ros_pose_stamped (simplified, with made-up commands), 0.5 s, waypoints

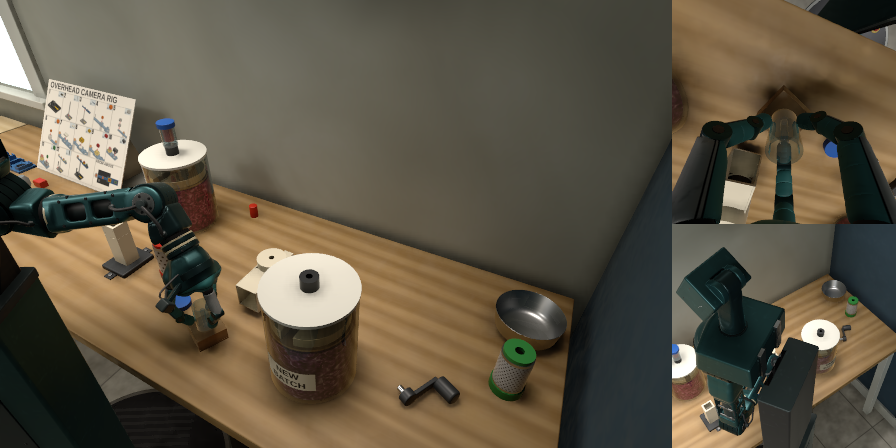R 28 -298 60, 0 0 -100, 67 74 0, 35, tips 0 -25 153, 22 13 153, -22 13 153. Base. Camera -533 -532 671, 81 -3 -58, -4 -100 0
pose: {position: {x: 0.0278, y: -0.2978, z: 0.0601}, orientation: {x: 0.362, y: 0.932, z: 0.000, w: 0.001}}
gripper: {position: 0.0345}
thumb: {thumb_x: 0.0000, thumb_y: -0.0252, thumb_z: 0.1529}
index: {index_x: 0.0222, index_y: 0.0128, index_z: 0.1529}
middle: {middle_x: -0.0224, middle_y: 0.0129, middle_z: 0.1527}
base: {forward: 0.0000, left: 0.0000, turn_left: 0.000}

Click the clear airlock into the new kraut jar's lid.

pose: {position: {x: 0.0276, y: -0.2975, z: 0.0579}, orientation: {x: 0.362, y: 0.932, z: 0.003, w: 0.001}}
gripper: {position: 0.0152}
thumb: {thumb_x: 0.0000, thumb_y: -0.0060, thumb_z: 0.1450}
index: {index_x: -0.0005, index_y: -0.0002, index_z: 0.1402}
middle: {middle_x: 0.0001, middle_y: 0.0000, middle_z: 0.1409}
base: {forward: -0.0002, left: 0.0000, turn_left: 0.000}
